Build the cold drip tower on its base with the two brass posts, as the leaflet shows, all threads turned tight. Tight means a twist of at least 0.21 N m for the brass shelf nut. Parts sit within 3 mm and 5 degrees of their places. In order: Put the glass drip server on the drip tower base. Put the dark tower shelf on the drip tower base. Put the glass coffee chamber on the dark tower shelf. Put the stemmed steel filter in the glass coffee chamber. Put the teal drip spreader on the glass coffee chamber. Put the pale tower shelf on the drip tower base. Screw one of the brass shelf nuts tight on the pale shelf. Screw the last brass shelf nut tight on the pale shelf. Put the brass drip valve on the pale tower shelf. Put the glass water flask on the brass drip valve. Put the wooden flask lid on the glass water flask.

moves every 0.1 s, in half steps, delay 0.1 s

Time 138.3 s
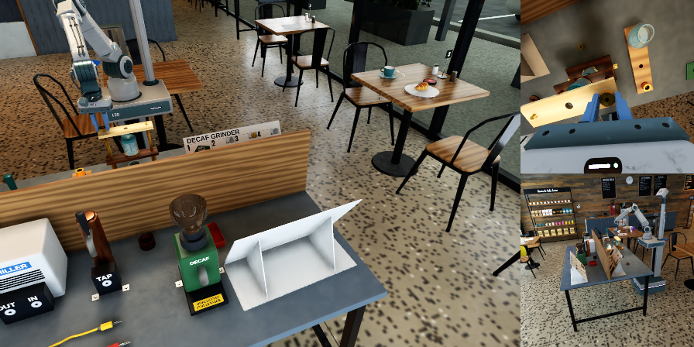C536 R341662550499600500402499482027e310561620

R500506500502544498500
R500506500500590498500
R500506500500614500500
R500506500500616500500
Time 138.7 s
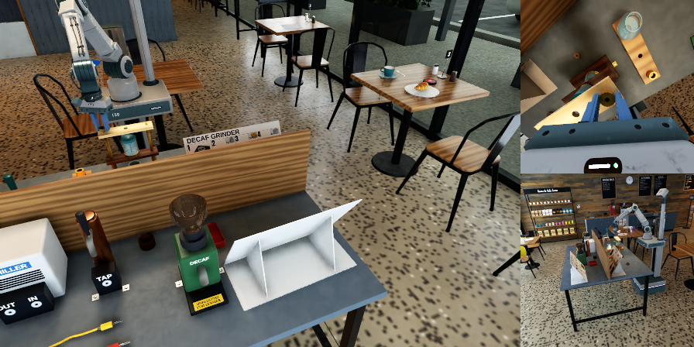C536 R341662550500600500402500521027e312561621

R500506500502618500500
R500504500502618500500
R500504502500618500500
R500504502500616500500
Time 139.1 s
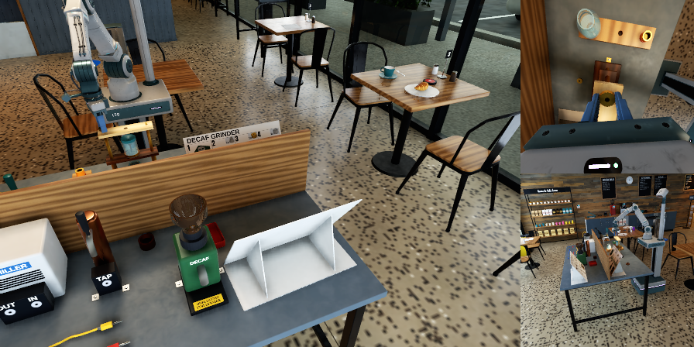C536 R341662550499600500449500586027e318559622

R500504502500616500500
R500504502500618500500
R500504502500618500500
R500504502500618498500
